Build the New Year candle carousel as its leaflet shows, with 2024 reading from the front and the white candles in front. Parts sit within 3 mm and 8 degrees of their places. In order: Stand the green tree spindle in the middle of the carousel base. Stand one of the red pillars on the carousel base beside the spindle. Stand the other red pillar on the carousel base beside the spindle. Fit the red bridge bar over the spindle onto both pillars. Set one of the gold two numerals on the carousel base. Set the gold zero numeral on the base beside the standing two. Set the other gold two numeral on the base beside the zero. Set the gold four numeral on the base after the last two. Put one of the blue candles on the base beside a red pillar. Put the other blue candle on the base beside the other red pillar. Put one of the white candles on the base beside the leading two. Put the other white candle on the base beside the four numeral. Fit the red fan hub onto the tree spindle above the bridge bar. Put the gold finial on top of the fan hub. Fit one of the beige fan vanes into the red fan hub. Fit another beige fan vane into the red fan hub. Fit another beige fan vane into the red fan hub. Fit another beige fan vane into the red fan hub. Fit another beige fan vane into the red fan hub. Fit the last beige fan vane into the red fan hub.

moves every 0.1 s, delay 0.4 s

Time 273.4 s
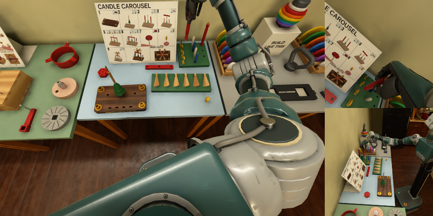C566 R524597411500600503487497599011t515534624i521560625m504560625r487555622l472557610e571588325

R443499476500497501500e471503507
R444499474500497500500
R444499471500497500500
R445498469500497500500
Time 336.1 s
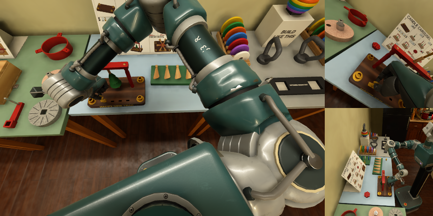C566 R433623324499600499494501600000t515538625i516556626m506544571r490540564l478539558e502541332

R500501498
R500503498
R500505499
R500504499
R500502499
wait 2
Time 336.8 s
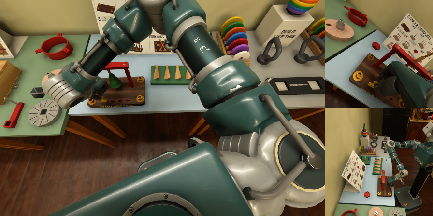C566 R433624324499600499495501600000t515538625i516556626m506544571r490540564l478539558e502542332

Rr500500499
Rt500501500i500499500
Rt500499500i500501500r500500501
Rt500498500i500501500r500500501
Rt500498500i500502500
Rt500497500i499503500
Rt500495500i499504500m500500501l500500501
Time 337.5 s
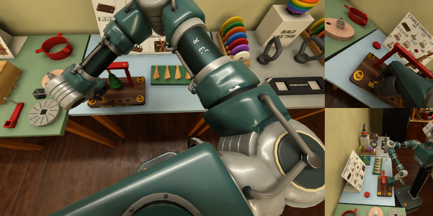C566 R433625324499600499495501600000t515537625i516557626m506544571r490540564l478539558e502542332

Rt500496500m500500502r500500501
Ri500502500
Rm500500502r500500501l501500501
hold
hold
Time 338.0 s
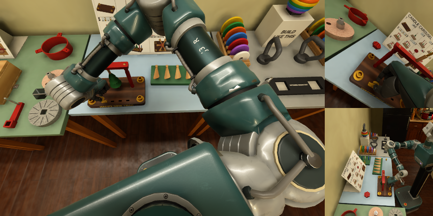C566 R433625324499600499495501600005t515532625i515561626m506544572r490540565l478539559e502542332

R500492499
R501482499i499501500
R507466500501498500500e512478501
R517455502501495499500i500501500e525468503
R534448506500491498500e545462506
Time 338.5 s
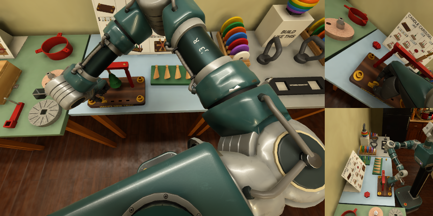C566 R433624324499600499495501600006t515532625i516561626m506544574r490540566l479539559e502542332

R549449510500487497500e565464508
R558459514500483497500e578473506
R560473516501482496500e583485503
R559487519501482496500e583497498
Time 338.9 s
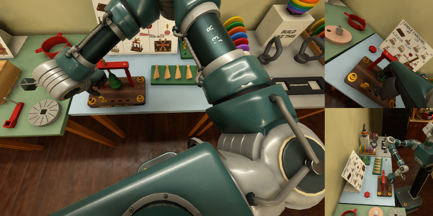C566 R440606325500600500488500599006t515532625i515562626m506544574r490540566l479539559e513529334

R556495521501482496500e582506492
R553499523501482497500e581512485
R551500525502482497500
R549500528502482497500
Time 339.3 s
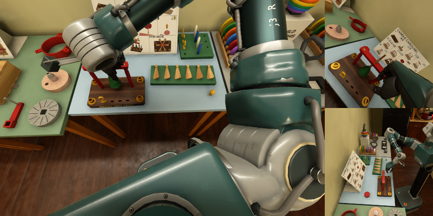C566 R464594332505600502464500593006t515532625i516562626m506544574r490540566l479539559e545522335

R547500531503482497500
R545500533503481497500
R543499536503481497500e546521468
R541499539503482497500e537517471
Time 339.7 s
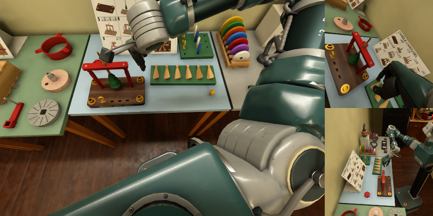C566 R488594345508599506439500579006t515532625i516562626m506544574r490540566l479539559e577529327

R538499541503482498500
R536500543503481498500
R534500546503481498500
R532501548504481498500
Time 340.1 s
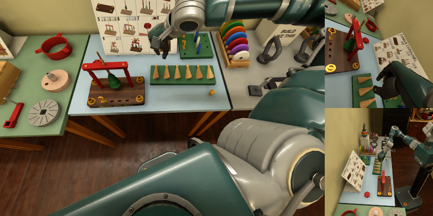C566 R504594358510599512423500563006t515532625i516562626m506544574r490540566l479539559e597537315

R530506550504481499500
R527520553504481499500
R525534555504481500500
R522544555504482500500e470513530
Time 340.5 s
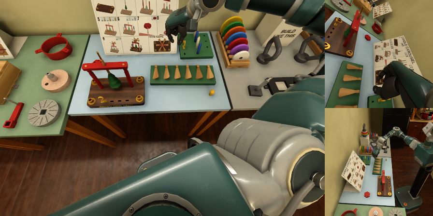C566 R521595380508598519408500538006t515532625i516562626m506544574r490540566l479539559e601542311

R519546553505484500500
R513537541504488500500
R508527526503492500500
R503512512502495500500
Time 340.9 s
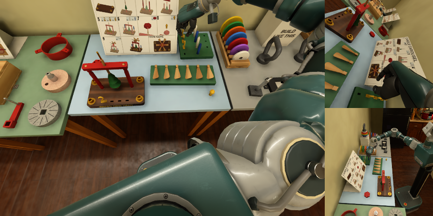C566 R531609404503597524401500514006t515532625i516562626m506544574r490540566l479539559e593546319

R501503503
R500499499501500500500
hold
hold
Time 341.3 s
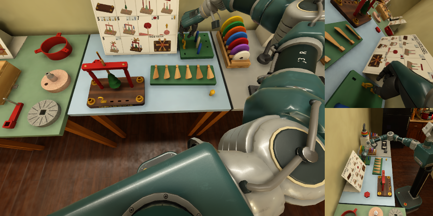C566 R534619414500596527400499503006t515532625i516562626m506544574r490540566l479539559e582553327

hold
hold
hold
hold
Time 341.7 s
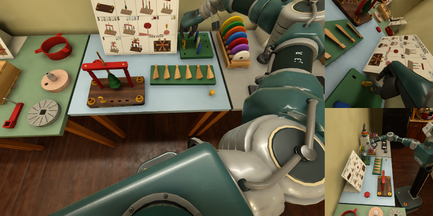C566 R534619414500596528400499503006t515532625i516562626m506544574r490540566l479539559e582553328

hold
R499504497500501499500
R498510497t500501500i500499500
R498515497500501499500
R499513498i500499500
R500508498
R500502498
hold
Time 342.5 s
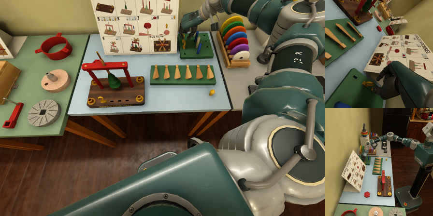C566 R534623414502596528400500504005t515532625i516561626m506544574r490540566l479539559e582554328

hold
hold
Rt500506500i500495500
hold
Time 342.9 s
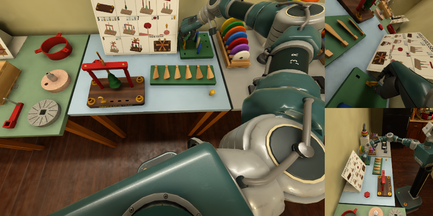C566 R534625413502596528400501504005t515533625i516561626m506544574r490540566l479539559e582556328

Rt500506500i501494500
Rt500506500i501494500
Rt500503499i500497499
Ri500497498m500500498r500500499l500500499
Rr500500498
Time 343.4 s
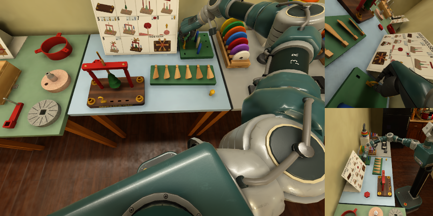C566 R534625413502596528400501504000t515538625i516557626m506544574r490540566l479539559e582556328

Rm500500498l500500498
Rt501503499i500499499
hold
hold
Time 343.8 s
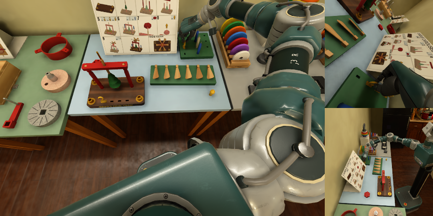C566 R534625413502596528400501504000t515538625i516556626m506544573r490540564l479539558e582556328

hold
hold
R499498498
hold
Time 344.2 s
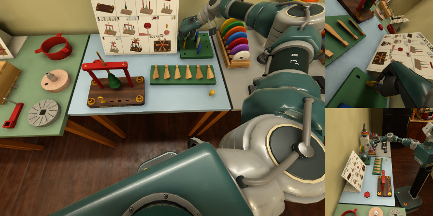C566 R534625413502596528400501504000t515539625i516556625m506544572r490540564l479539557e582556328

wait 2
R500490499
R499480497500501500500e503490499
R497464490500503500500e511482493
R495453481500505500500e520476485
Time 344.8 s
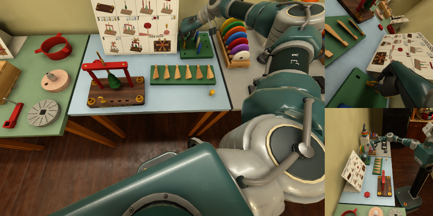C566 R534625413502596528400501504000t515539625i516556625m506544572r490540564l479539557e582555328

R492447466500509499500e530473475
R488448453500514499500
R482450443500517499500
R478452439500519500500
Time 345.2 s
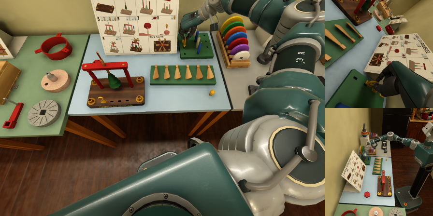C566 R533613410502596528400500508000t515539625i516556625m506544572r490540564l479539557e587549324

R474465440499520500500
R471480442499520500500
R469492446499520500500
R467497449500521500500
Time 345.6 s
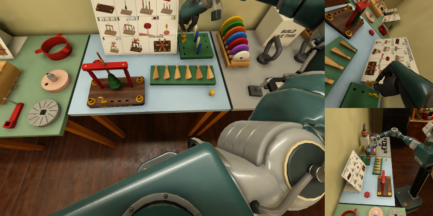C566 R528594392508596527404501527000t515539625i516556625m506544572r490540564l479539557e600541311

R464500451500521500500e482481515
R461500453499521500500e471472523
R458500457499520500500e459467529
R456500460500520500500e446467533
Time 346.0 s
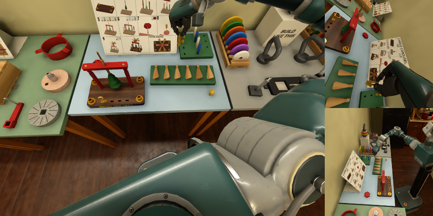C566 R514587367516596523417500556000t515539625i516556625m506544572r490540564l479539557e602539310

R454500462500520500500e433466532
R452500464500521500500e422466528
R449500468500521500500e415472522
R446501471500520501500e413481515
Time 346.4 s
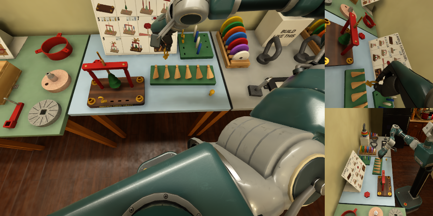C566 R498587349521596518436500577000t515539625i516556625m506544572r490540564l479539557e585526321

R443510473500520501500e409491509
R441521475500520500500e407503504
R438536478500520500500e406519499
R437547481500519501500e411533494
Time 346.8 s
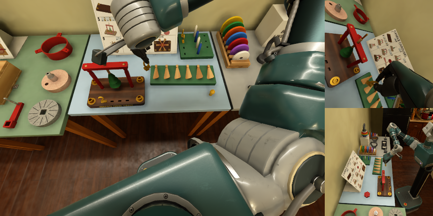C566 R480587337525596512457500590000t515539625i516556625m506544572r490540564l479539557e551514330

R446553485500516501500e426540491
R458552489500512501500e444546492
R475542494500507501500e469546499
R490529497e489538504
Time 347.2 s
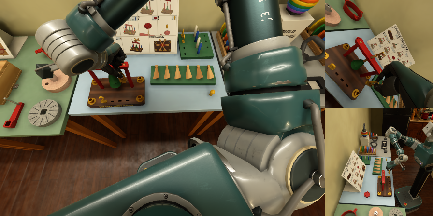C566 R456597328527596504485500599000t515539625i516556625m506544572r490540564l479539557e512520330

R499516499e498524504
Re502510503
hold
hold
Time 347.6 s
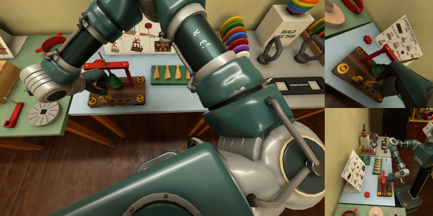C566 R441618324527596499500501600000t515539625i516556625m506544572r490540564l479539557e498538329

hold
hold
hold
R500500500
